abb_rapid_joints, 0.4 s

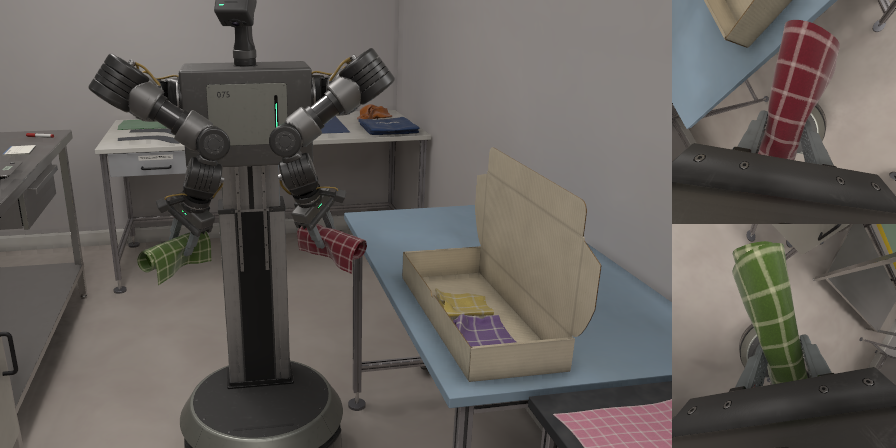R joints 108 7 -126 109 -72 25 47, 407 -181 176, -28 -33 -90, -62 -65 44, 45. L joints 108 5 -126 108 -71 26 49, 409 174 176, -28 34 -90, 65 -63 -44, 45. Torso joints 789. Base. Camera 1975 -25 776, -93 13 -34, 14 99 -1
T_ROB_R: MoveAbsJ [107.6,6.8,-125.7,109.0,-71.6,25.4,46.9], vmax, fine, tool0;
T_ROB_R: g_MoveTo 44.6;
T_ROB_L: MoveAbsJ [107.8,5.4,-126.0,108.0,-71.2,26.1,49.2], vmax, fine, tool0;
T_ROB_L: g_MoveTo 44.6;
Set_torso [788.7];
Set_base [0.0,0.0,0.0];

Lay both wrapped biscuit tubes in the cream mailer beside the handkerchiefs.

T_ROB_R: g_MoveTo 40.2;
T_ROB_L: g_MoveTo 39.8;
Set_base [17.3,0.0,0.0];
